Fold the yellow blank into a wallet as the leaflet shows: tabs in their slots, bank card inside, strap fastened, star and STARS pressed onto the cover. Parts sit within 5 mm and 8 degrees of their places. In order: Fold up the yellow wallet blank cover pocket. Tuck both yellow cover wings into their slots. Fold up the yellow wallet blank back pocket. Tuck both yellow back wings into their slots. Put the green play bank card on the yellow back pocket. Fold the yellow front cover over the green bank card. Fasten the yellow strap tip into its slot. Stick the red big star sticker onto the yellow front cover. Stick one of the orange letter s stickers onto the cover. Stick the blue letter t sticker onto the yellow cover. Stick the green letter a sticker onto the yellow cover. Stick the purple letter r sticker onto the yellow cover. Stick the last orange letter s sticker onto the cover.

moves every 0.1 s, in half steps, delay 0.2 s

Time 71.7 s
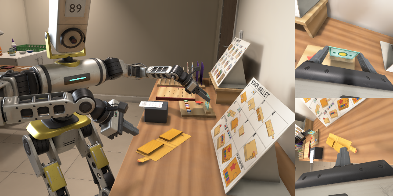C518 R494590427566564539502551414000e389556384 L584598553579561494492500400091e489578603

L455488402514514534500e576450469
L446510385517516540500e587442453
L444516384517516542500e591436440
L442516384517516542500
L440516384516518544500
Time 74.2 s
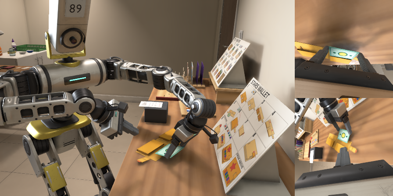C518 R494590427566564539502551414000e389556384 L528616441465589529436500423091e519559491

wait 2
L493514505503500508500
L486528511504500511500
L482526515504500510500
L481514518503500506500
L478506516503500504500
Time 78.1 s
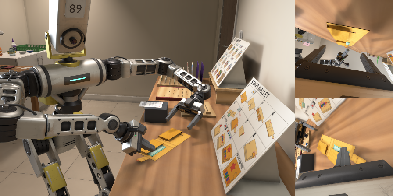C518 R509615443569564534495551414000e410565389 L537612486440548436573501432110e524564574

L500502500
hold
hold
hold
hold
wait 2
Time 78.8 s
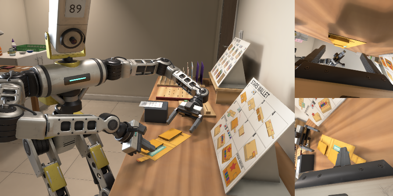C518 R509615443569564534495551414000e410565389 L538614487442547433576502435110e524564574

L500500498
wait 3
R509518503 L500518498
R517534503 L498536498
R513536504 L498538498
R507524503 L500526500
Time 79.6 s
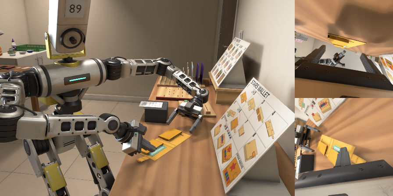C518 R510618443569564534495551414000e412567390 L537617487442547433576502435110e525565573

R502514502 L500514500
R500512500 L500506500502498500478
hold
hold
hold
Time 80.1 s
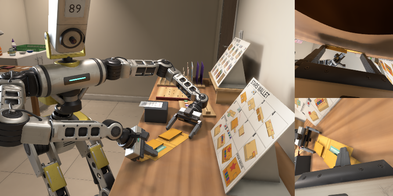C518 R512621443569563534496551414000e412569391 L537621487443547433577502436100e525566572

L500502502
L498496500506500497500
L498486500511500494500
L498476498518502487500
L497472496521502482500
L495470493527502479500
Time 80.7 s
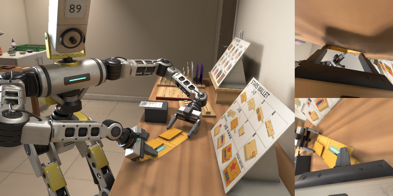C518 R512621443570563534496551414000e412569390 L537619487445553436577502436099e524564574

L492468491530502477500
L490466490532502474500
L487468486534502474500
L487470482536502472500e518474462
L484470480538502471500e524470451
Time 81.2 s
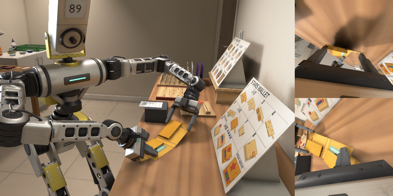C518 R512621443570563534496551414000e412569391 L535611485461580454577501437099e525559573

L482474479540502471500e526466439
L482478479539500469500
L480482475537500469500
L479484473538500471500
L480490475536500472500
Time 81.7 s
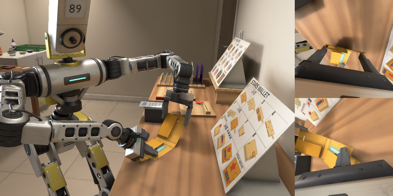C518 R512621443570563534496551414000e412569391 L531603479489599487578500437099e531550556

L482496477532500474500
L484500478525500480500
L487504482522500484500
L489506486518500487500
L492508487514500489500
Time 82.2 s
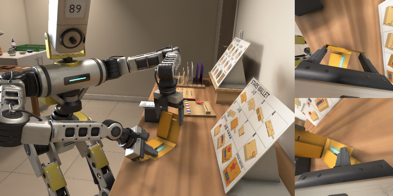C518 R512621443570563534496551414000e412569391 L526601473514597517578500437099e532543533

L494508491509500492500
L495508493506500497511
L497506494504500499500e498496488
L502500502500500502490e498492502
L513486514488502510500
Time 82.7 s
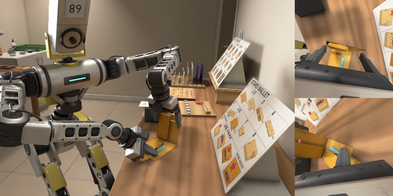C518 R512621443570563534496551414000e412569391 L524602471523593528578500437110e531541524

L525472528475502520460
L536464543464502528460
L541466548457502536460
L541484548454502538460
L540504544454502538460
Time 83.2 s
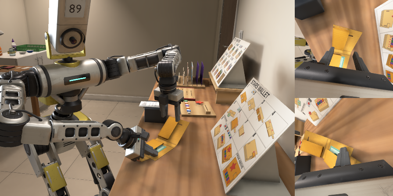C518 R512621443570563535496551414000e412569391 L529596478507599508577500436058e532545549

L537512540456500538480
L535512539458500538500
L528508532465500530500
L520504523475500520500
L510502510488500510500
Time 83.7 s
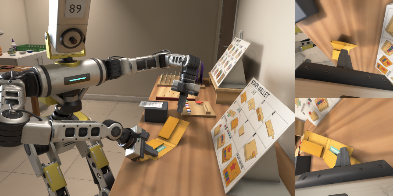C518 R512621443570563534496551414000e412569391 L539597489472590467576500436000e524556574

hold
L502502500
hold
hold
hold
hold
